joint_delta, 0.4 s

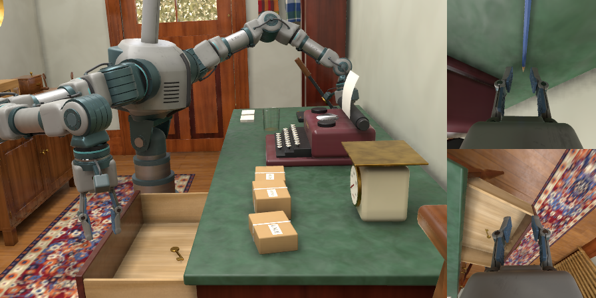R joints 112 113 -95 107 -93 97 -143, 267 -619 850, 0 0 -100, -69 -72 0, 39. L joints -45 134 11 72 -32 47 -48, 587 506 795, 18 -12 -98, 57 82 0, 34. Torso joints 228. Base. Camera 796 -1276 1229, -37 89 -28, 93 37 -5

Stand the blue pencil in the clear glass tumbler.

L496498500503498492498500 B500500500
